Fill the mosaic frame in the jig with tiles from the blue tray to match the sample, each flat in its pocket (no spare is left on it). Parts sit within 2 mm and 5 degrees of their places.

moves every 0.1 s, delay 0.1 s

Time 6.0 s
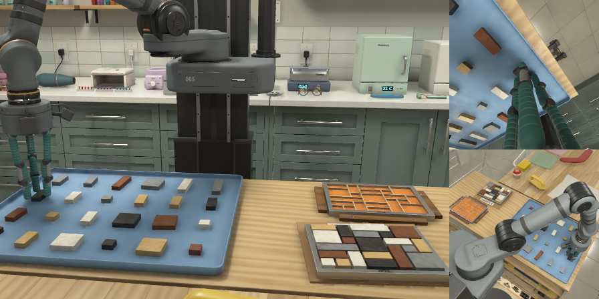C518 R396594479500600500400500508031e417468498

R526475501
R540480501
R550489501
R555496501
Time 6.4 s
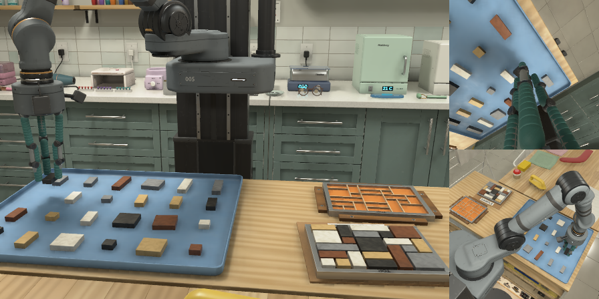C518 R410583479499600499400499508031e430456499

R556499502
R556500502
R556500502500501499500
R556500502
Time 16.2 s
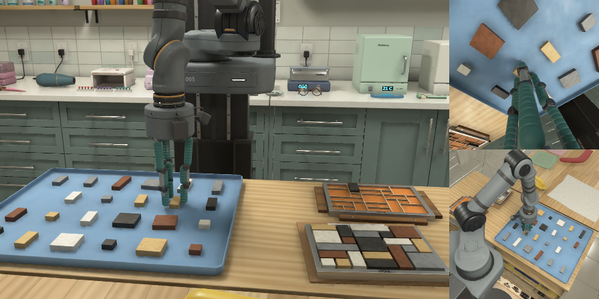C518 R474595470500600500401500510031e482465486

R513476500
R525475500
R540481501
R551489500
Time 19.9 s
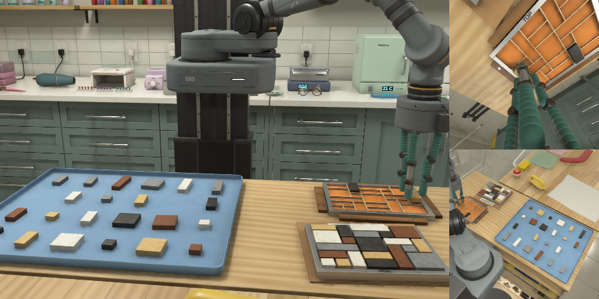C518 R602592472500600500401500512031e570482505

R500504500
hold
hold
R500500500500500500510
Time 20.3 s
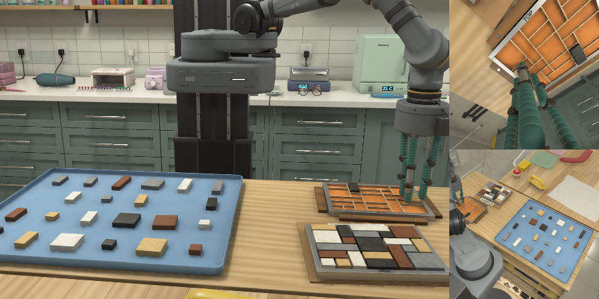C518 R602594472500600500401500512031e570483505

R500500500500500500508
hold
hold
R500496500
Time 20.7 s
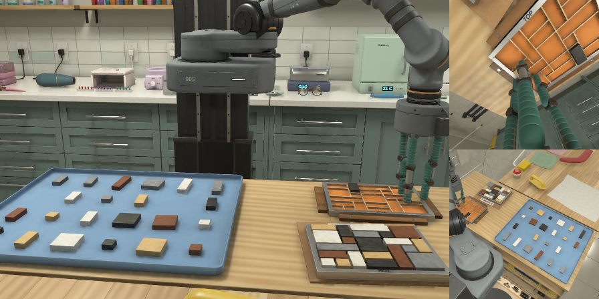C518 R602594472500600500401500512039e570483505

R500488500
R493481500
R481477500
R467479499500500500506
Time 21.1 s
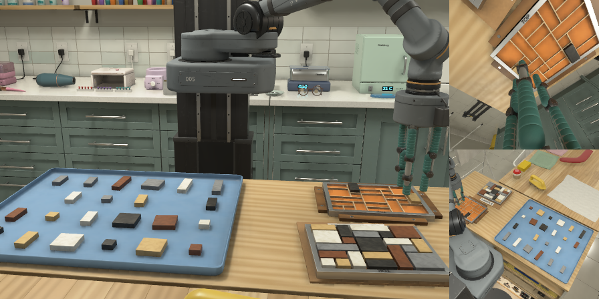C518 R600588472500600500401500512039e569479506

R455486498
R448493498501499501500
R447498498e473484496
R447500498
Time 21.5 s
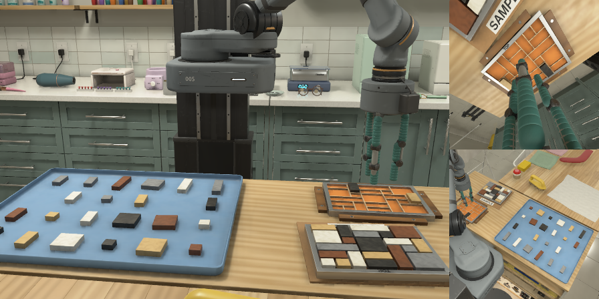C518 R581583471501600499401501511045e559467505

R447500500
R446500499
R447500498500499501500
R447500498
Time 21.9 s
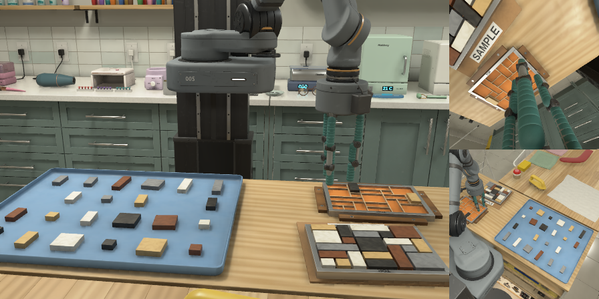C518 R558583471501600499401501511045e546461502

R447500499
R446500499501500501500
R446500498
R447501498
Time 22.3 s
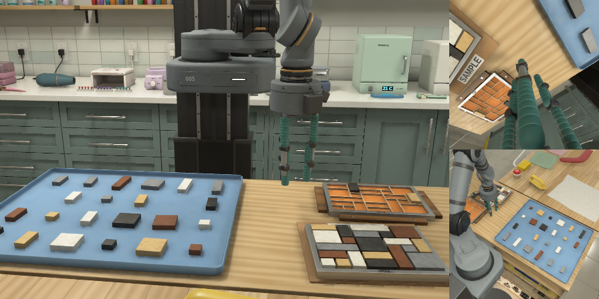C518 R534583470500600499400500510045e531457498

R448500498500499500500
R447500498e463499495
R446501499
R450504500501500501500
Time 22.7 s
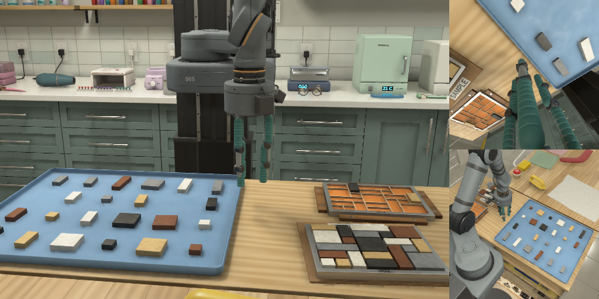C518 R511583469501600499400501509045e515456495

R457508499
R468512498
R480514499
R490512500
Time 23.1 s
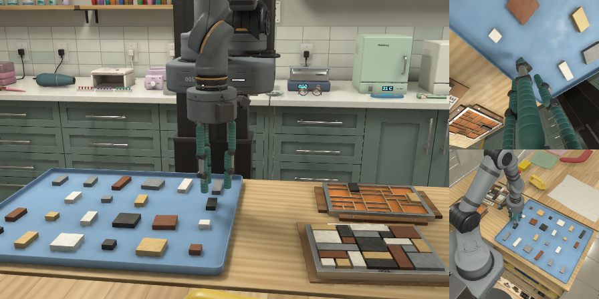C518 R495587468501600500400501509045e501458491

R497508500500499501500
R500504500
hold
hold
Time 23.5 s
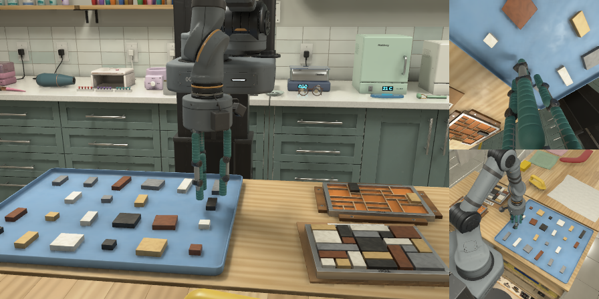C518 R493590468500600500400500508045e499461488

hold
R500504500
R500509500
R500511500
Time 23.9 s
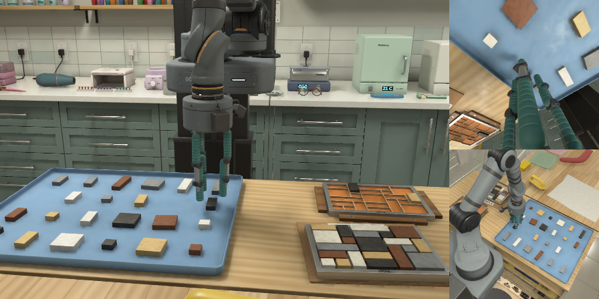C518 R493591468500600500400500508045e499461488

R500509499
R500507500
R500504500
hold
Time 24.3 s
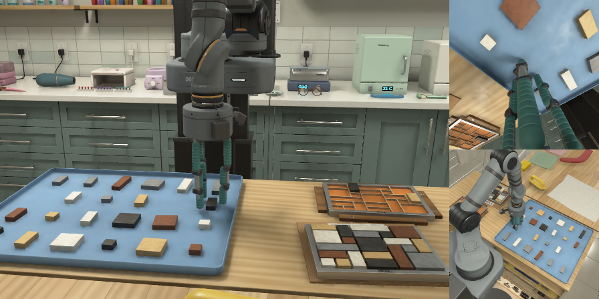C518 R493595468500600500400500508045e498465485

hold
R500500500499500500460
R500500501500500500460
R500500501500500500460
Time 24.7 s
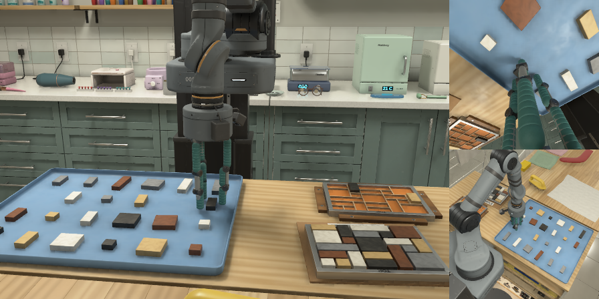C518 R493595468500600500400500508040e498465485

R500500500500500500463
hold
hold
hold
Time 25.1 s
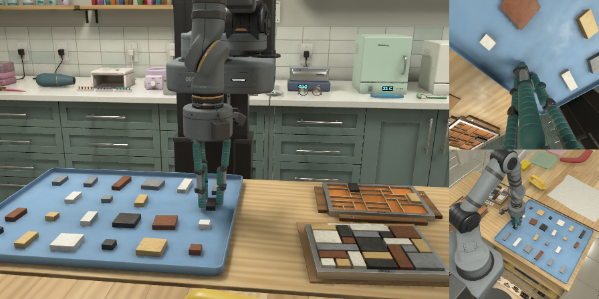C518 R493595468500600500400500508031e498465485

hold
hold
hold
R500494500
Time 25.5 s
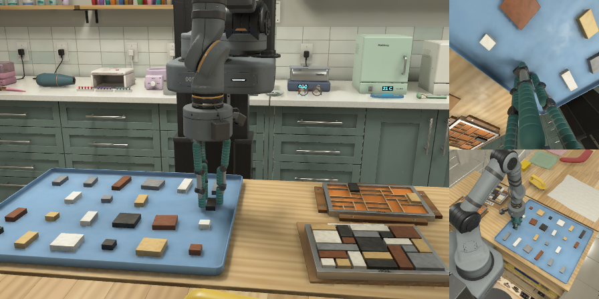C518 R493595468500600500400500508031e498465485

R501487500500499500500
R506480499500494500500
R512477498500489500500
R523480497500485500500
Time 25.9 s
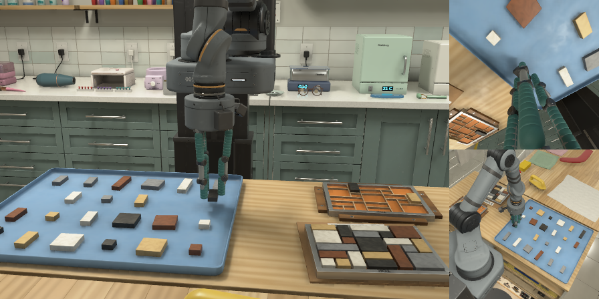C518 R495588468500600499400500502031e500461488

R533486496501483500500
R538492495501483500500
R539496495500483500500
R539498495500483499500
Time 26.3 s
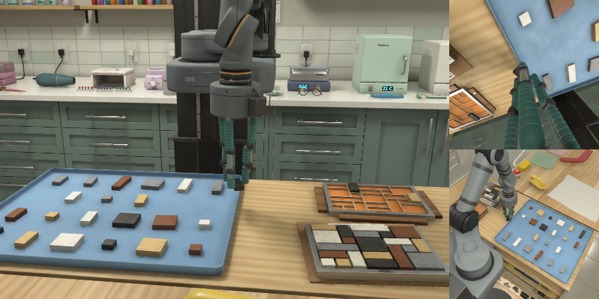C518 R511583466499600500404499474031e513456492

R539499495500483499500
R539500496500482499500
R539500495499482500500
R539500495500483500500
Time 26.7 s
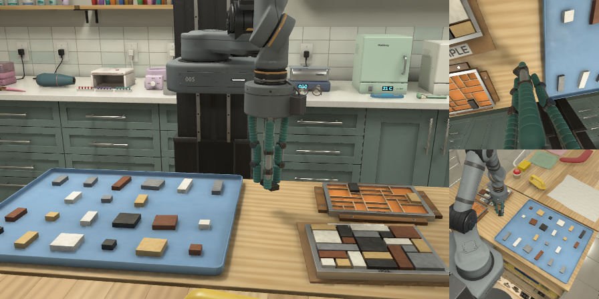C518 R528583464499600500414500449031e524457493

R539500495500483499500
R539500495500482499500
R540500495500482499500
R539500495499483499500
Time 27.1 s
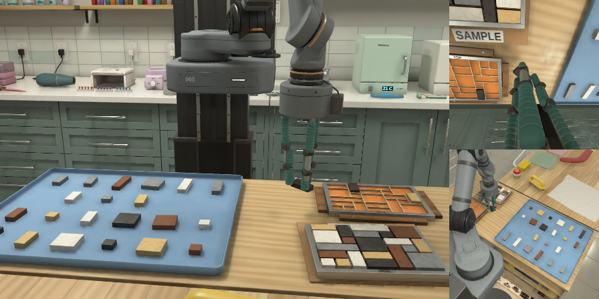C518 R543583462499600500428500430031e532459493

R539500495499483499500
R539500495500483500500
R539500495500483500500
R539501495500482499500
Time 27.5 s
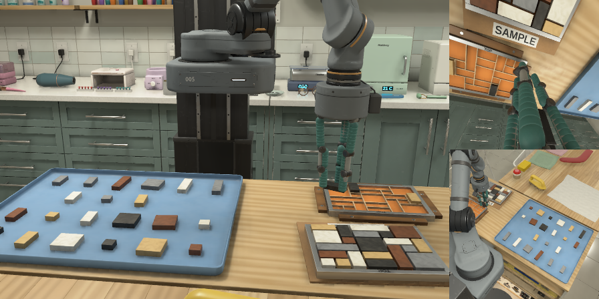C518 R560583460499600500448500414031e542463494

R539502495500482499500
R535505495500483499500
R530508496499484499500
R521510497499486499500
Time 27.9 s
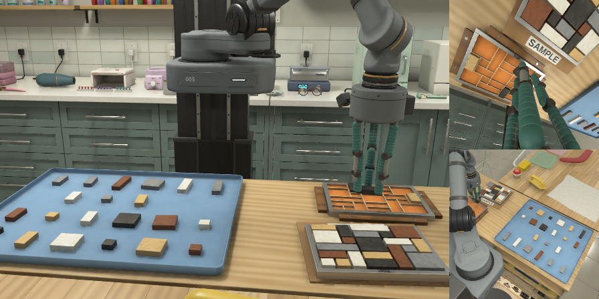C518 R576584459499600501473500404031e551469493

R513511498500488499500
R506510498500493499500
R502508499500497500500
R500505500
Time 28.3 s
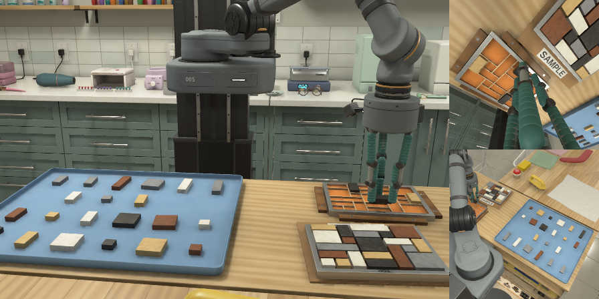C518 R581589458500600500487500401031e555474492

R500503501
R500501500499500499500
hold
R499500500500500500500
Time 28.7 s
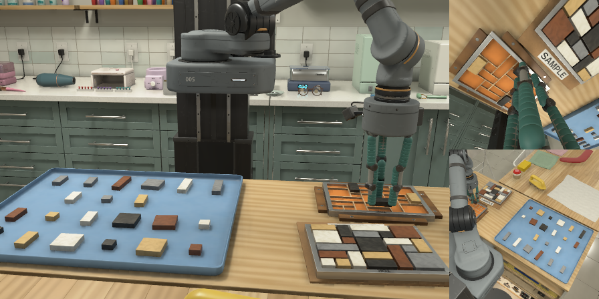C518 R581590458500600500488500401031e556475492

hold
hold
R501502500
R502504500
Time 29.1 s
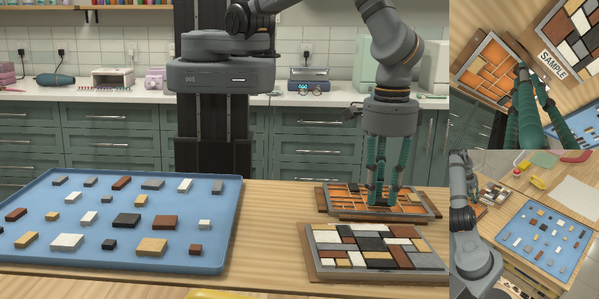C518 R581590458500600500488500401031e555475492

R502506499
R501507499
R500507500
R500506500
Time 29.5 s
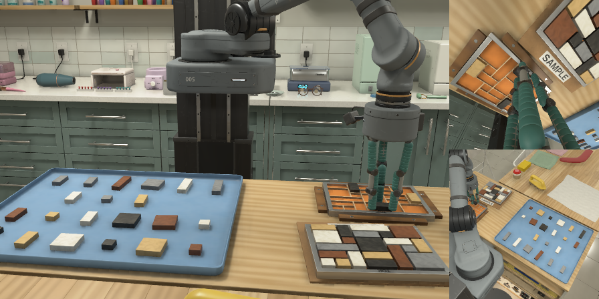C518 R581593458500600500488500401031e556477491

R500504500
R500501500
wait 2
R500501500500500500510
R500501500500500500508e502502503
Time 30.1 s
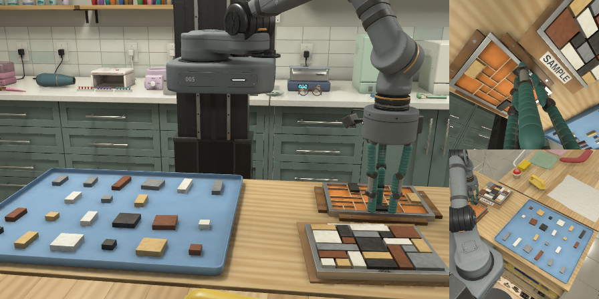C518 R581594458500600500488500401031e556478491

hold
hold
R500495500
R499487500
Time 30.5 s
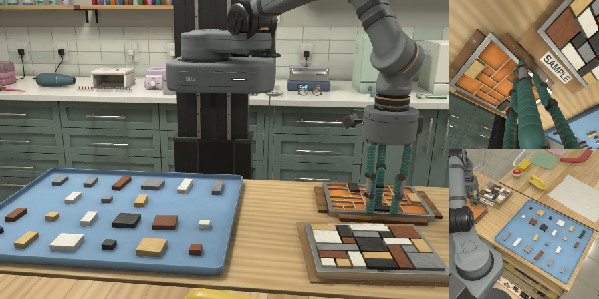C518 R582594458500600500488500401039e557479492

R492480499
R479476499
R464479497500500500525
R452486496
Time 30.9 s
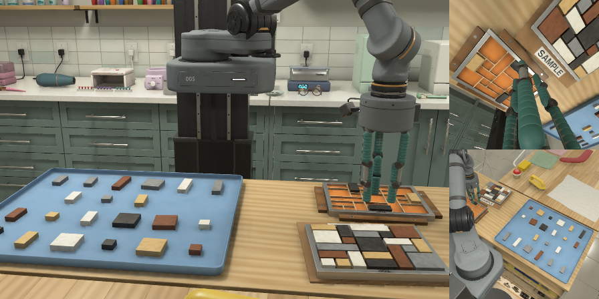C518 R578587458500600499488500401039e553472493

R446494496501500501500
R443498496
R443500496
R443500496
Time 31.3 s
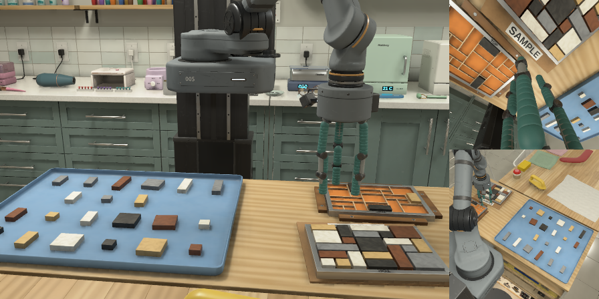C518 R552583456500600500488500401064e535462489

R444500496
R444500496
R444500496
R443500496e463498493
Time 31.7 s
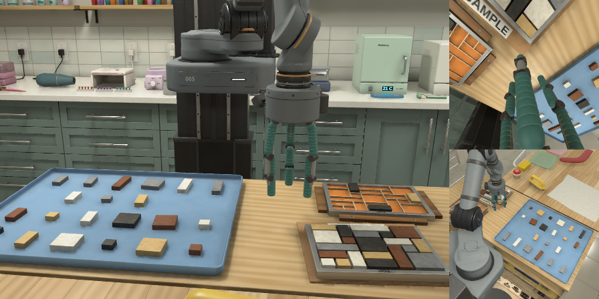C518 R531583454500600500488500401064e523460486

R443500496e463499495
R444500496
R443500496
R443500496
